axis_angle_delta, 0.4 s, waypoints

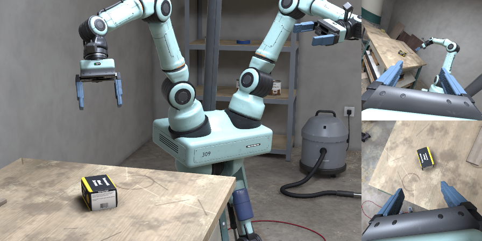R 258 -578 218, 48 -12 -87, -27 -96 -1, 94. L 307 117 376, -8 -99 -7, -95 5 32, 94. Camera 1629 -1081 535, -85 47 -25, 49 87 -1

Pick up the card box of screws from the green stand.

right position: 13.3 -7.1 -11.0; rotation: 0.07 0.62 0.78 10.3
left position: 0.0 0.0 0.0
